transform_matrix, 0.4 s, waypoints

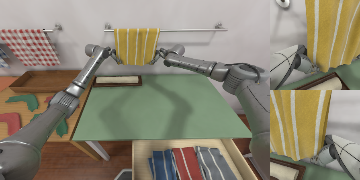R 868 -129 996, 12 57 -81, 99 -2 14, 0, tips 17 40 135, 24 53 135, 8 54 137, -11 51 132. L 859 117 1007, 10 -58 -81, -99 2 -14, 0, tips 17 -44 136, 26 -57 136, 7 -55 137, -11 -52 132. Base. Head 0 46. Camera 139 0 1426, 69 0 -72, 0 -100 0
right matrix: -0.060 0.990 0.125 0.868 0.822 -0.022 0.570 -0.129 0.567 0.137 -0.812 0.996; gripper: 0.000; thumb: 0.017 0.040 0.135; index: 0.024 0.053 0.135; middle: 0.008 0.054 0.137; ring: -0.011 0.051 0.132
left matrix: -0.095 -0.990 0.104 0.859 -0.816 0.017 -0.578 0.117 0.571 -0.139 -0.809 1.007; gripper: 0.000; thumb: 0.017 -0.044 0.136; index: 0.026 -0.057 0.136; middle: 0.007 -0.055 0.137; ring: -0.011 -0.052 0.132
base: 0.000 0.000 0.000
head: 0.000 0.799

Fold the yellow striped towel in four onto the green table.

right matrix: -0.051 0.992 0.115 0.840 0.822 -0.023 0.569 -0.129 0.568 0.124 -0.814 1.002; thumb: 0.020 0.064 0.126; index: 0.022 0.041 0.130; middle: 0.006 0.045 0.133
left matrix: -0.089 -0.991 0.096 0.835 -0.816 0.017 -0.578 0.117 0.571 -0.130 -0.810 1.009; thumb: 0.020 -0.070 0.126; index: 0.022 -0.043 0.130; middle: 0.006 -0.045 0.132
